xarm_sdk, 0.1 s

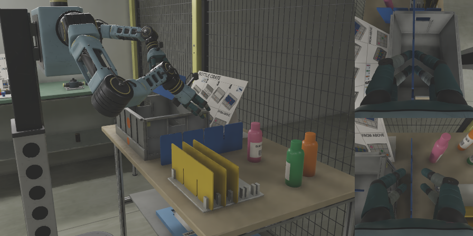R 499 -253 191, 71 -1 -71, 0 -100 1, 30, tips 19 -23 131, 19 23 131, -19 22 131, -19 -23 131. L 483 75 287, 1 -61 -79, -100 0 -1, 0, tips 19 5 130, 19 -7 131, -19 -8 130, -19 6 130. Base. Camera -138 -1371 525, 42 87 -27, 90 -44 -2
right.set_servo_cartesian([499.4, -253.1, 190.8, 179.3, -45.0, 0.3])
right.set_gripper_position(225)
right.move_thumb(18.6, -23.2, 131.1)
right.move_index(18.6, 22.6, 131.2)
right.move_middle(-18.6, 22.5, 131.1)
right.move_ring(-18.6, -23.2, 131.0)
left.set_servo_cartesian([482.6, 75.4, 286.6, -179.4, -37.4, -90.2])
left.set_gripper_position(0)
left.move_thumb(18.6, 5.5, 130.1)
left.move_index(18.6, -7.4, 130.6)
left.move_middle(-18.6, -7.6, 130.2)
left.move_ring(-18.6, 5.7, 130.1)
base.move(0.0, 0.0, 0.0)

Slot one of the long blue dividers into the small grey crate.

right.set_servo_cartesian([499.3, -253.1, 190.8, 179.3, -45.0, 0.3])
right.set_gripper_position(228)
right.move_thumb(18.6, -22.6, 131.5)
right.move_index(18.6, 22.9, 131.2)
right.move_middle(-18.6, 22.8, 131.2)
right.move_ring(-18.6, -23.1, 131.5)
left.set_servo_cartesian([483.7, 75.7, 279.8, -179.5, -34.9, -90.1])
left.move_thumb(18.6, -15.2, 117.7)
left.move_index(18.6, 27.5, 104.6)
left.move_middle(-18.6, 21.4, 111.2)
left.move_ring(-18.6, -20.3, 113.0)
